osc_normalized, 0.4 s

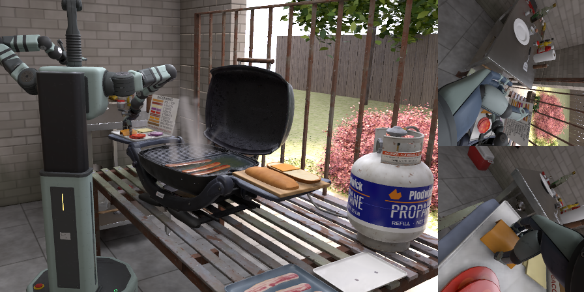R 504 -109 277, -1 -1 -100, 75 66 -1, 49, tips 13 8 104, 18 69 105, 4 70 105, -11 66 102. L 466 116 658, 68 -73 1, -48 -43 77, 39, tips 12 -4 104, 13 -74 105, 6 -37 62, -8 -34 55. Base. Camera -1798 -742 772, 97 4 -24, 5 -100 2

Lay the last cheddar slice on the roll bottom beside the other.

[-0.009, -0.008, 0.002, 0.000, 0.000, 0.000, -0.21, 0.000, 0.003, 0.000, 0.000, -0.007, 0.004, 0.000, -0.006, -0.001, 0.000, -0.015, 0.001, 0.000, 0.000, 0.000, 0.000, 0.000, 0.000, 0.03, 0.000, 0.000, 0.000, 0.000, 0.000, 0.000, 0.000, 0.000, 0.000, 0.000, 0.000, 0.000, 0.000, 0.000, 0.000]
